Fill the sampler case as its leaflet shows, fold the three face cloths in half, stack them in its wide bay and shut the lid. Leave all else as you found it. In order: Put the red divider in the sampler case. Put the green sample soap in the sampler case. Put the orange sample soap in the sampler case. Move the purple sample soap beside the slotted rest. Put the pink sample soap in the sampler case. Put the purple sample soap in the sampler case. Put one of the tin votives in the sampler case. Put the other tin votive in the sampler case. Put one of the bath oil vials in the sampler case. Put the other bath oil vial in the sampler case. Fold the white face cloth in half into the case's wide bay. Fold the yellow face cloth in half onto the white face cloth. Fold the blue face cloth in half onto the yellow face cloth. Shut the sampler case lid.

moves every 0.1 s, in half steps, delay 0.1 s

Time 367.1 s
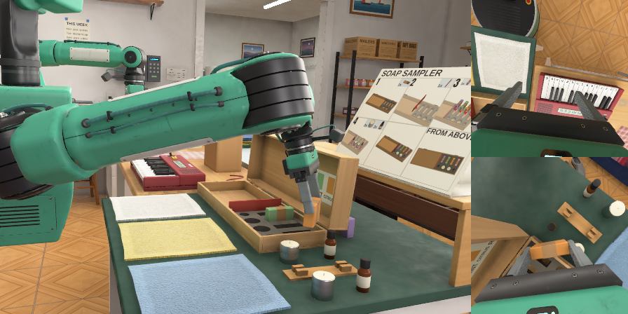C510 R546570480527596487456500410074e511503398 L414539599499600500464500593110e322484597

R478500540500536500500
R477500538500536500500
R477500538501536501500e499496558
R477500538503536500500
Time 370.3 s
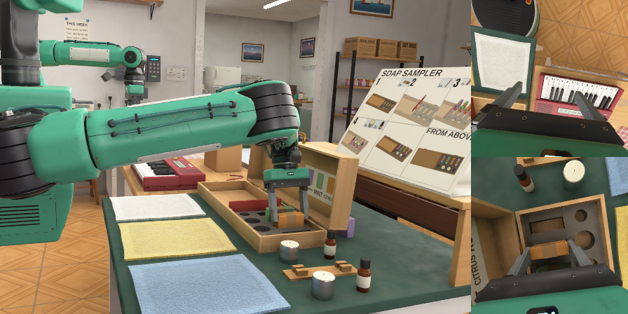C510 R537586503510595472406500465074e512512429 L414539599499600500464500593110e322484597

R497502497501500501510
R497502497501500501506
hold
hold
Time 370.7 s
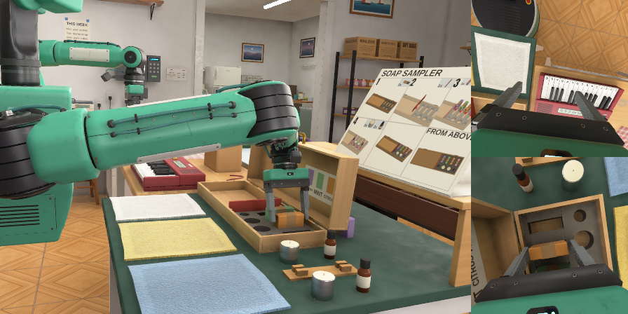C510 R537587503510596472406500465080e512513429 L414539599499600500464500593110e322484597

hold
hold
R499488499
R499476499
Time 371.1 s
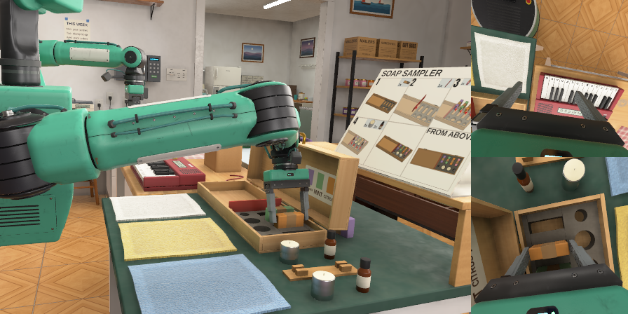C510 R537586503510596472406500465080e512512429 L414539599499600500464500593110e322484597

R499460499
R497448495501498499500
R497444479501490499500
R500448460500482500504
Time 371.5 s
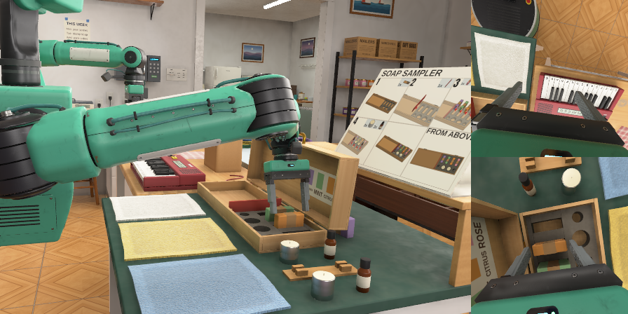C510 R537576502512596473407501462080e511507426 L414539599499600500464500593110e322484597

R502456443499474501500e499468443
R506464433500466500504
R509472433500464500500
R510478440499464499500
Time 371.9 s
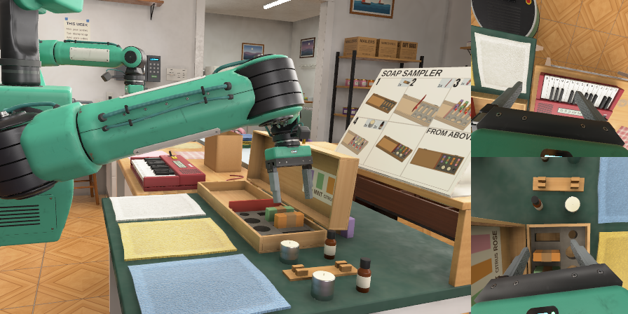C510 R538569491516596476417500445085e511501411 L414539599499600500464500593110e322484597

R514484451499464499500
R517490456500464500500
R517494456500464500503
R517494456500464500500
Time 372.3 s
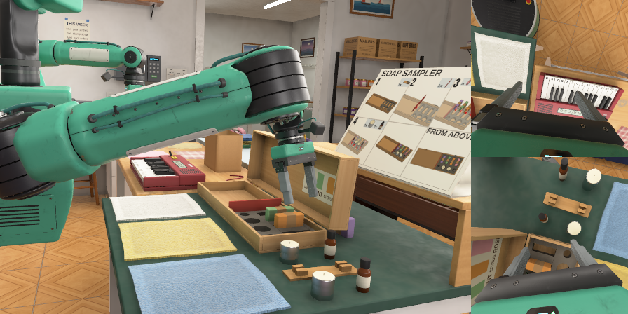C510 R541566481523596481435500424088e511501398 L414539599499600500464500593110e322484597

R517494459500464500500
R517492459500466500500
R517492459500466500500
R516494458499464499500
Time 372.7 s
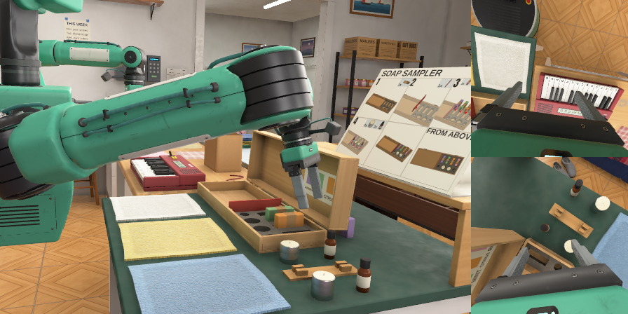C510 R545565472527596488457500410088e509502387 L414539599499600500464500593110e322484597

R516494458499464499500e487502451
R517494459500464500503
R516492461500464500500
R514494459500464500500
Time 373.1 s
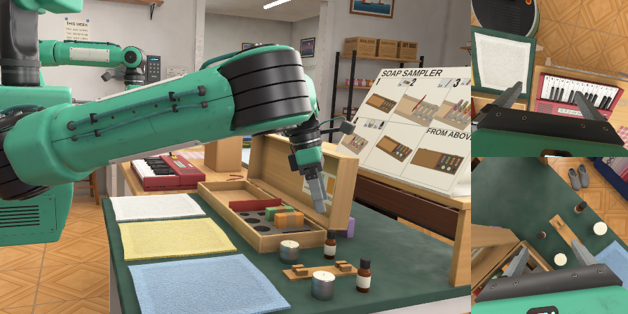C510 R549564464529595495483500401091e506503375 L414539599499600500464500593110e322484597

R516494458500464500500
R516494458500464500500
R515494462500466500500
R512494465500468500500
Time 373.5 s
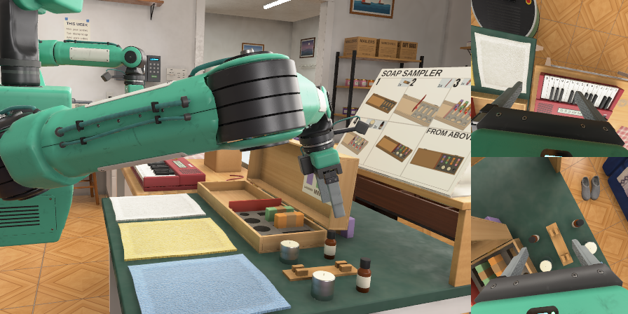C510 R553563454529596504513500401091e503506365 L414539599499600500464500593110e322484597

R510494474500476500500
R506496481500486500500
R502498491499494499500
hold
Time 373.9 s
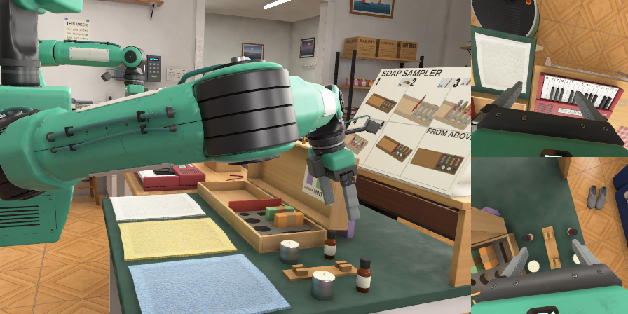C510 R555562450528596508525500403091e501508361 L414539599499600500464500593110e322484597

R499498499
hold
hold
L499498499
L500500503500502497500
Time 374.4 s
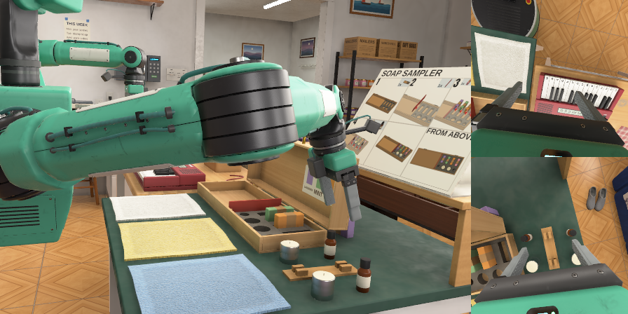C510 R555562450529595507526500403091e501508361 L414539599499600500464500593110e322484597

L503502508498504493500
L508502512497504492500e498530517
L512504516496506489500e500542524
L517508520496508486500e499550526
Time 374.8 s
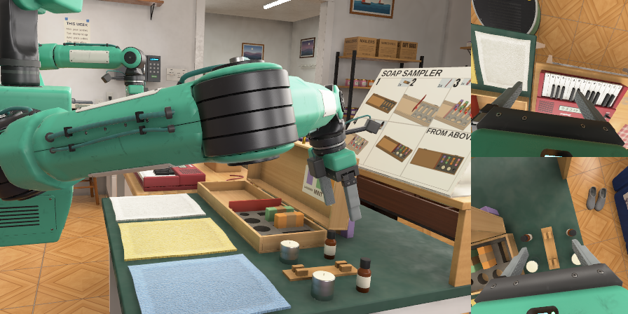C510 R555562450529595507526500403091e501508361 L416540602505600498467504594110e321490600

L521510521495510485500e502556528
L527512521495512482500e505564531
L535514523496514480500e514572536
L542516521496516480500e522578538
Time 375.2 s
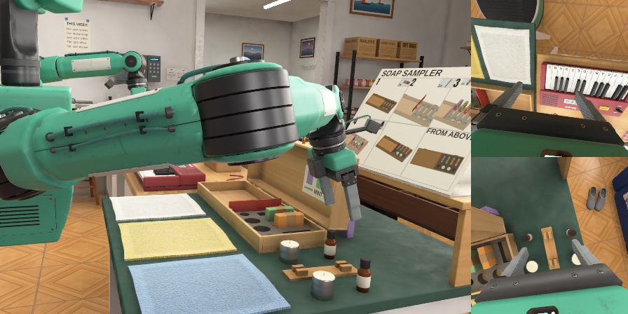C510 R555562450529595507526500403091e501508361 L424543608519598492479512597110e321504606

L552518519496518480500e534582540
L562520515496522480500e548584542
L573520508497524479500e559582542
L582520498499526480500e572576539
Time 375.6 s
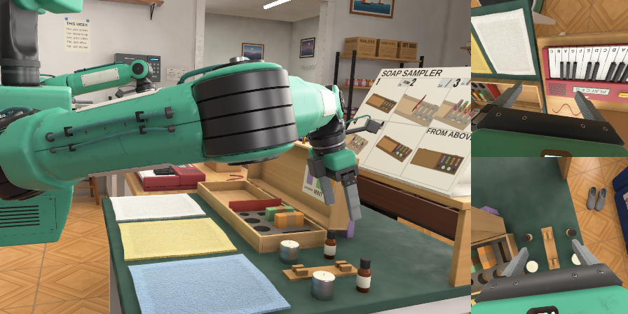C510 R555562450529595507526500403091e501508361 L438548611532594485497517599110e330521615

L591518487500528482500
Re500500500 L602514478503530481500e598564534
L609506468506532484500e610550530
L613496456509534484500e619534522
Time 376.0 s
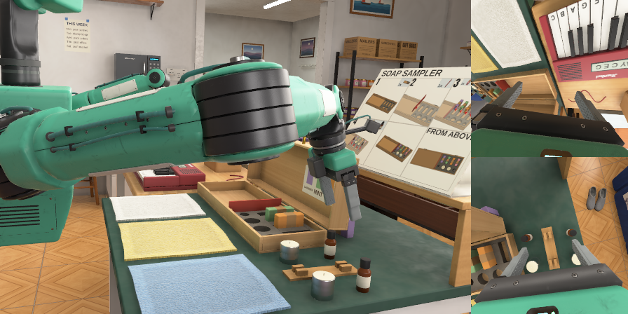C510 R555562450529595507526500403091e501508361 L458550607538590479519514597110e350534622

L617492446513534485500e626518515
L617484437518534486500e629502508
L613474429520536486500e632486499
L609468422525536487500e627472492
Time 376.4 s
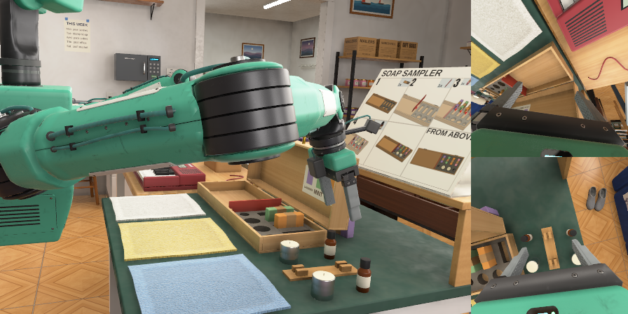C510 R555562450529595507526500403091e501508361 L486547593541589480548498588110e377535624

Re500496503 L601462419526534488500e622460482
L594458418529532488500e616448474
L586456418531530490500e606438468
L574456422532528491500e598436461
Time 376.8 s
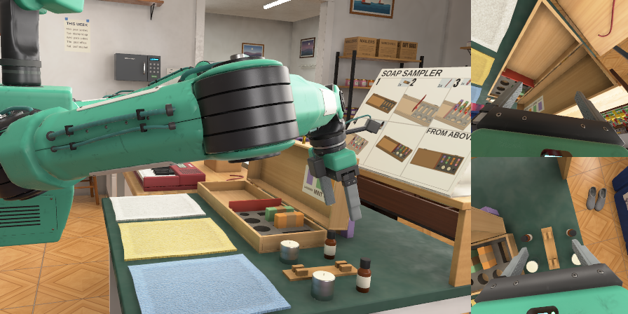C510 R555562450529595507526500403091e501507361 L507539576543589489567476571110e402524620

L566456425534526492500e585432458
L557456430534522492500e575432454
L548456436534520492500e562432454
L542458444531518492500e554438454
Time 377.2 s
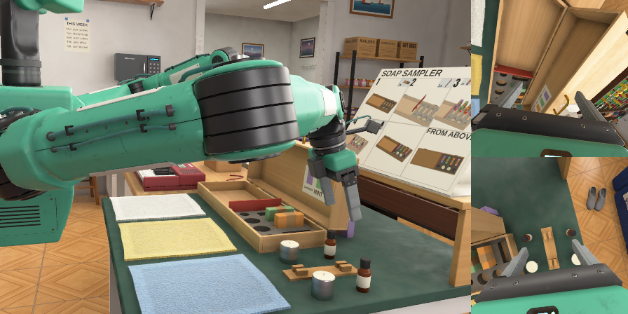C510 R555562450529595507526500403091e501507361 L518531563546589502575460553110e418509610

L537460452528516493500e544444456
L527466460527512494500e537452458
L522470466524510494500e527456463
L517474472518508495500e519462469
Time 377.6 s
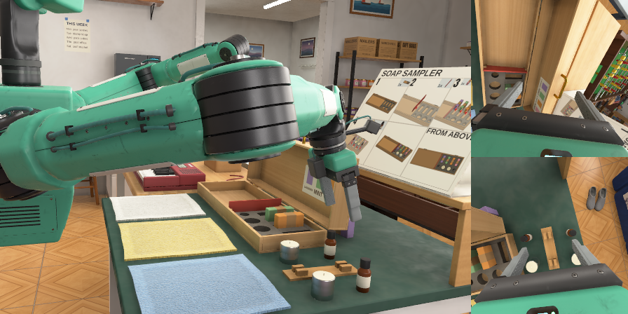C510 R555563450529595507526500403091e501507361 L525523554551585515577448536110e426498601

L512478481514506496500e516474476
L505486488510504498500e512484484
L502492494
hold
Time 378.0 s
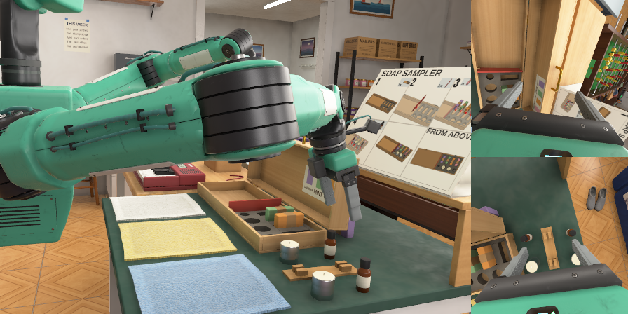C510 R555562450529595508526500403091e501507361 L527520551553583520578444529110e428493598

hold
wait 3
L494498500
hold
hold
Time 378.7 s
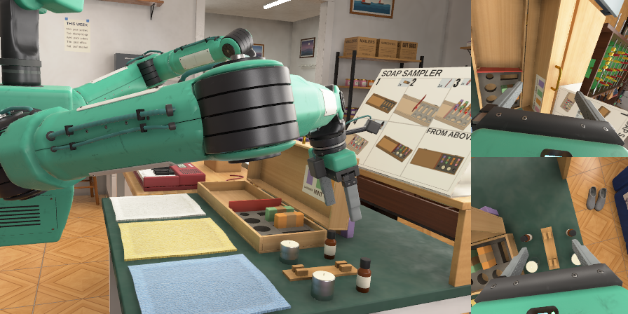C510 R555562450529595507526500403091e501507361 L527520551553583520578444529110e428493598

hold
L501500501501500499493
L509504502501500499476
L519508503500500500500
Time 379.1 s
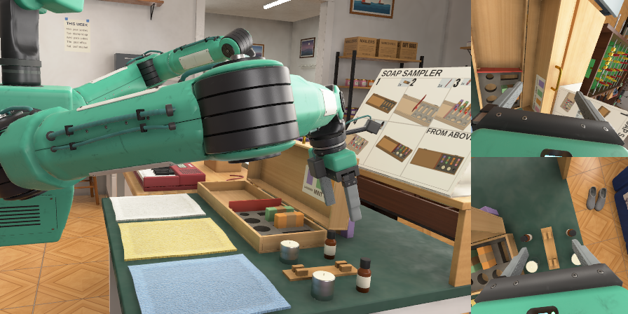C510 R555562450529595507526500403091e501507361 L528520551553582520577443529093e428493598

L527512505500500500480
L532514507
L533516505500500500481
L533516505
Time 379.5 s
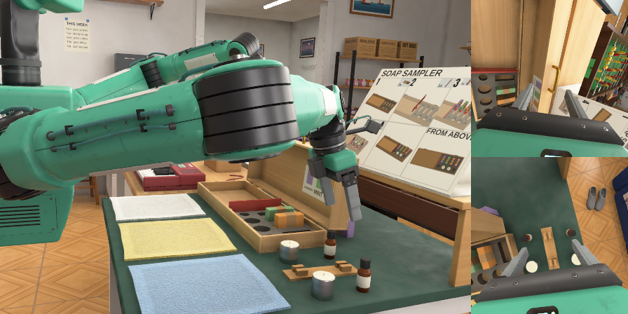C510 R555562450529595507526500403091e501507361 L534523552553583520577444529056e432496595

L532516507500500500486
L529518507
L529520507500500497497e515508489
L526526507e516512490
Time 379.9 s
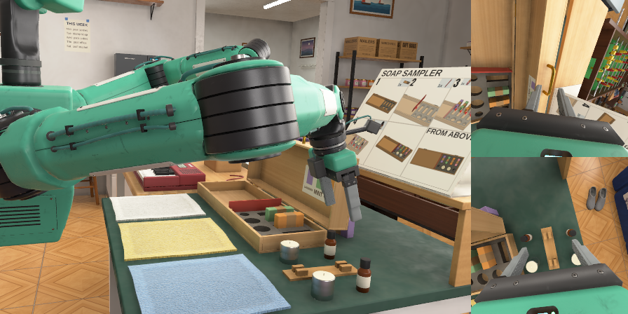C510 R555562450529595507526500403091e501507361 L541528554552583520578444529030e436498593

L520526507500500500500
L517530507
L516528509
L513522506
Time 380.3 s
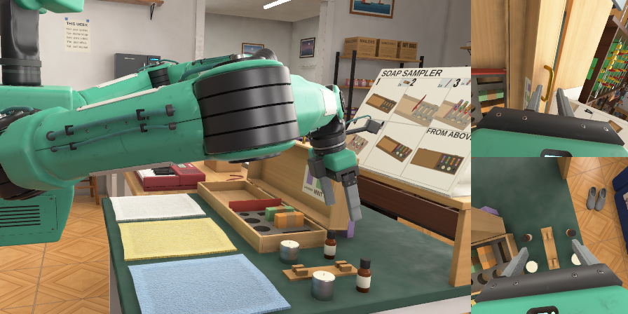C510 R555562450529595508526500403091e501507361 L546534555552583520578444529030e439501592

L507512504
L501504501
hold
hold
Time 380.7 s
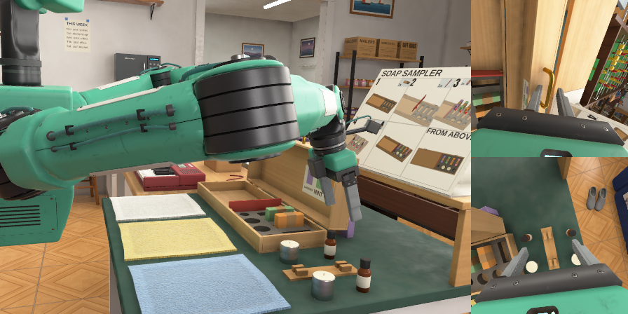C510 R555562450529595508526500403091e501507361 L548537556553583520577444529030e440502592

L497498500500500500497
hold
L497498500500500500497
hold
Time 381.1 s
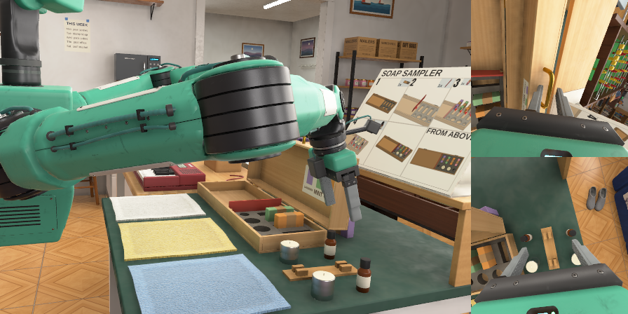C510 R555562450529595508526500403091e501507361 L548537556553583520578444529024e440502592

L497498500500500500497
hold
L497498500500500500497
hold
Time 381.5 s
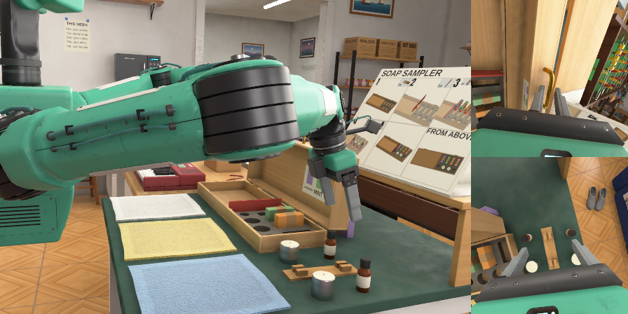C510 R555562450529595508526500403091e501507361 L548537556552583520578444529018e440502592

L499498501499500499497
hold
L496500502500500500497
L497498500
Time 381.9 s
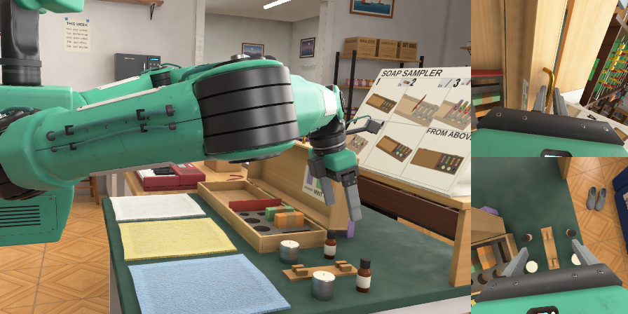C510 R555562450529595508526500403091e501507361 L548537556553583519578444529012e440503592

L497498500501500499497
hold
L497496500500500500497
hold
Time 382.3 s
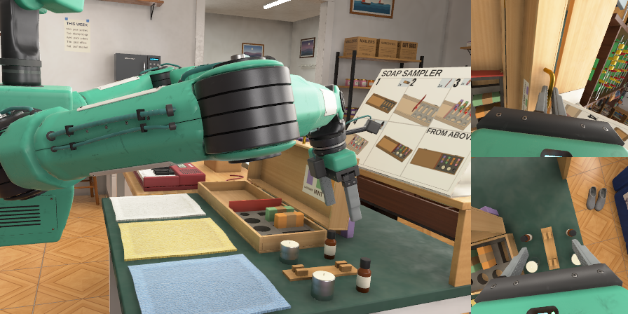C510 R555562450529595508526500403091e501507361 L548537556553583520578444528009e440503592

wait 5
L497494500
hold
hold
L496494499
L491492498500498497500
L484492494
